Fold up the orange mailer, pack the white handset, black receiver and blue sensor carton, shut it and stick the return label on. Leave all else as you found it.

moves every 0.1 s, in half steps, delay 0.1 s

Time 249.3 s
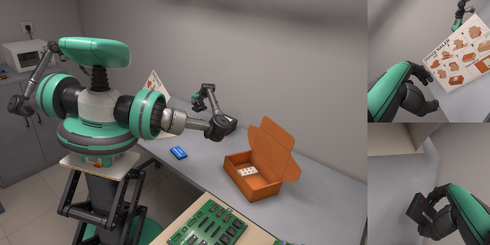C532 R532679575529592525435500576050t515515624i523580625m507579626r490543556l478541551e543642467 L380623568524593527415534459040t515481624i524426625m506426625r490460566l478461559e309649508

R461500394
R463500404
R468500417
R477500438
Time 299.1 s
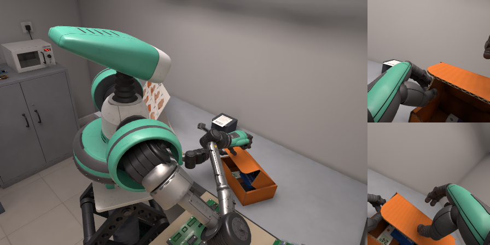C532 R567657450543587525576451543051t515514625i524580625m506580626r490540566l479539559e535646344 L564680474590542507485545412000t522459624i524441626m506450623r490457556l478458551e444672491

R524550507504500493500 Lt498490496
R519534504501500498500t500498499
R500506498e502496500 Li499510497
R484478493497500505500t500498500
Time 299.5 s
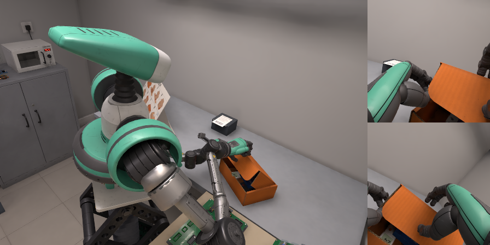C532 R569665451547584527573446542051t515514624i524580625m506580626r490540566l479539559e532649343 L564681475590542507485545412000t522460624i523442626m506450623r490457556l478458551e444672491

R480464492497500507500
R486468495497500507500
R493482497499500502500
hold
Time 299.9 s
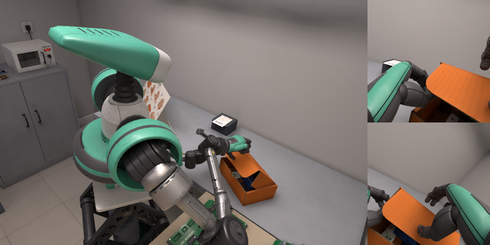C532 R566660450544586525575449542053t515513624i524580625m506580626r490540566l479539559e534647343 L564681475590542506485545412000t522460624i524442627m506450623r490457556l478458551e444672491

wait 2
Rt499500500 Lt499495498i499505498
Lt500501500i500501500
Li500499500m500499500
Lt500501500i500498500m500498500
Rt500501500 Lt499502500i500497500m500497500
Lt499503500i500497500m500496500
Lt497509500i500492499m500489501r500502503l501502502
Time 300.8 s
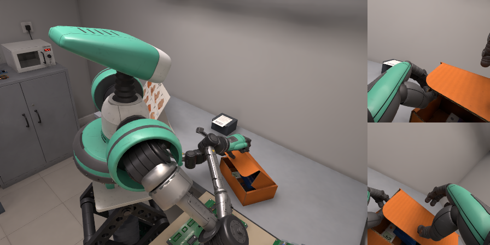C532 R566660450544586525575450543052t515513624i524580625m506580626r490540566l479539559e534647343 L564681474590543506485545412004t522462624i524439627m506448623r490457556l478458551e444672491

Lt495508501i500494499m500488502r500503504l500501502
Lt495506500i500497499r500502507l501502506
Lt496503500m500495501l500500504
Lt497502500r500501503l500501503
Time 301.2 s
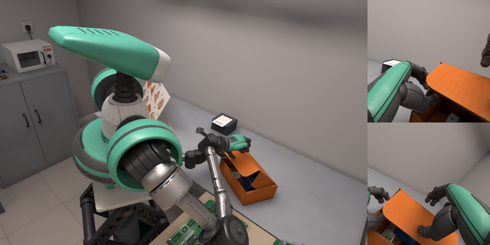C532 R566660450544587525575450543052t515513624i524580625m506580626r490540566l479539559e534647343 L564681474590543506485545412021t518470624i524433626m506436625r490460562l478460555e444672491

Lt498501500i500501500r500500502l500500502
Lr500500502
Lr500500502
Lr500500502l500500501
hold
